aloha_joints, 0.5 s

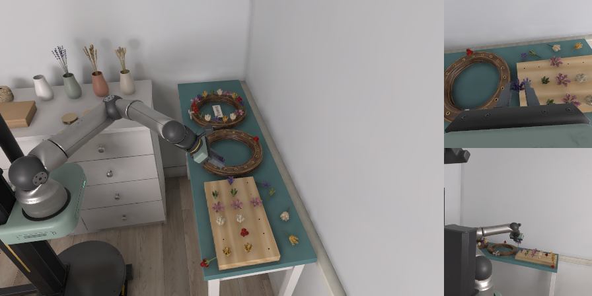R joints -51 83 -102 106 -63 -74 -57, 690 -3 140, 70 -1 -71, -1 -100 0, 27. Torso joints 447. Base. Camera 541 -793 928, 14 73 -67, 98 -17 2
[-0.897, 1.446, -1.781, 1.844, -1.104, -1.289, -1.001, 0.24, 0.447, 0.000, 0.000, 0.000]

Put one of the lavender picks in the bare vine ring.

[-0.805, 1.461, -1.756, 1.441, -1.118, -1.186, -0.790, 0.22, 0.449, 0.000, 0.000, 0.000]
